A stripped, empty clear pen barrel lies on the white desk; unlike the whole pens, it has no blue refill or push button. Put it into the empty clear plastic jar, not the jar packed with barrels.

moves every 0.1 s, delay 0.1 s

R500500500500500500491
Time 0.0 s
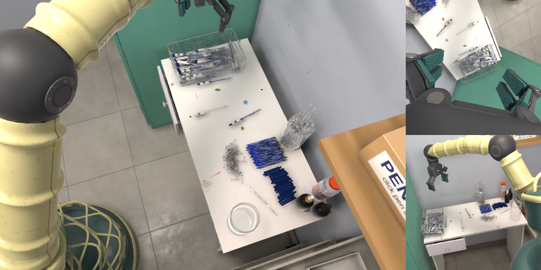C567 R501658408500600500411500545112e445577304

R499503497500501500500
R497507493500503500483
R494516486500507500500
R492527478500511500490
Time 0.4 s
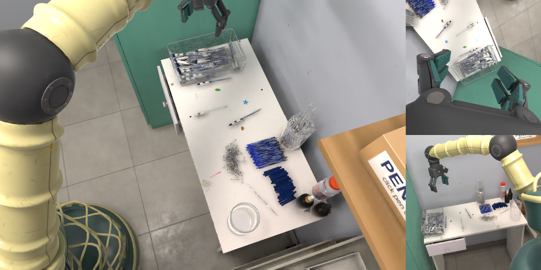C567 R501661406500600500413500548093e445577303

R490536473500514500500
R489540470500515500491
R488543471500515500500
R489545472500516500491
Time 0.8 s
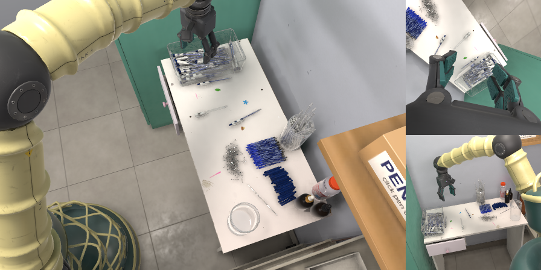C567 R496677394499600500425500566075e440573300

R491547474500517500500
R491548477500516500492
R492549479500516500500
R493550481499516500493
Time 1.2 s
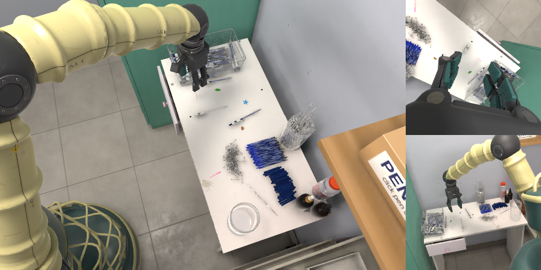C567 R492698383499600500443499582058e435572301

R495551485499515499500
R495552488500515499500
R496547492500513500500
R498540495500507500500
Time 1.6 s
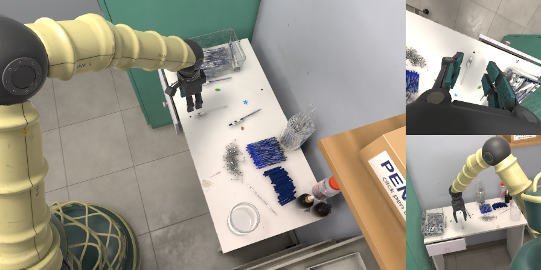C567 R490721377500600500464500593050e434578310

R499531497500503500500
R499519499
R499509500
hold
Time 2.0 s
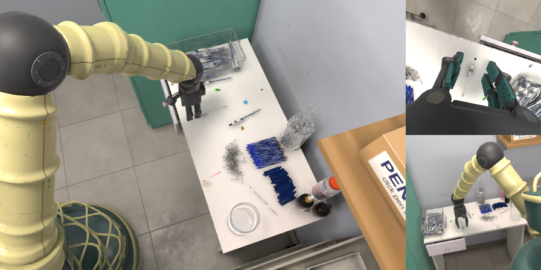C567 R490733376500600500468500595050e438584317

hold
R500501500
R500506500
R500513500500500500494
R501519500
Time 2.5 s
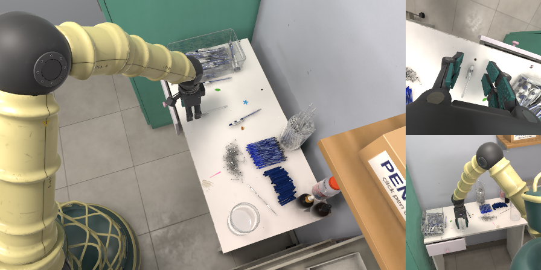C567 R490735376500600500468500595050e439585318

R500522500500500500488
R500520500
R500516500500500500495
R500510500
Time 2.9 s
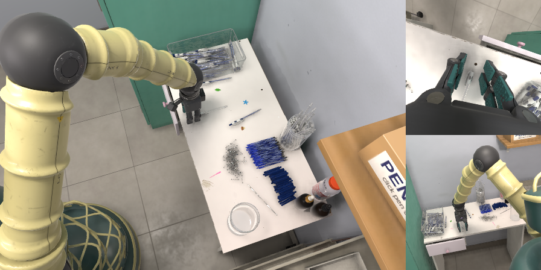C567 R490743376500600500468500595038e442589322

R500506500
R500502500
R500502500500500500490
R500502500500500500490
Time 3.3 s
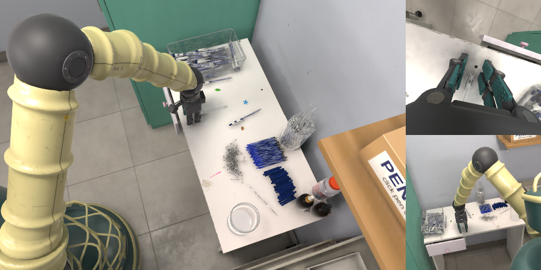C567 R490746376500600500468500595030e444590323

R500502500500500500476
hold
hold
R499501500
